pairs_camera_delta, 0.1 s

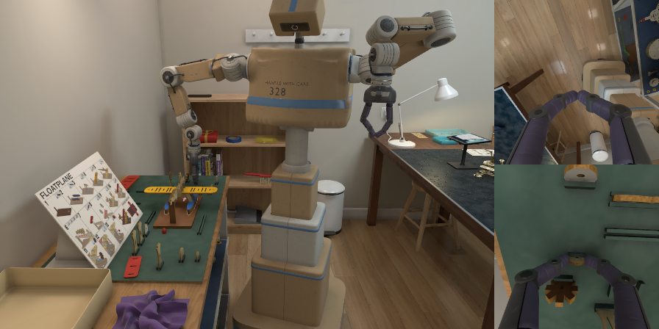R -248 75 1819, 1 95 32, -2 32 -95, 19, tips 0 -18 146, 0 18 146. L 403 -99 1169, 1 95 31, -94 -10 32, 0, tips 0 9 145, 0 -5 146. Base. Camera 667, -1 -95 -31

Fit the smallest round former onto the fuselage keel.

R: position x=+0 y=-15 z=-5 rotation rx=+0.0 ry=-0.5 rz=-0.2 grip=-15 thumb thumb_x=+0 thumb_y=+10 thumb_z=-4 index index_x=+0 index_y=-13 index_z=-5 | L: position x=+0 y=+0 z=+0 rotation rx=-0.1 ry=+0.0 rz=+0.0 grip=+1 thumb thumb_x=+0 thumb_y=-2 thumb_z=-1 index index_x=+0 index_y=+4 index_z=-2 | base forward=+0 left=+0 turn_left=+0.0
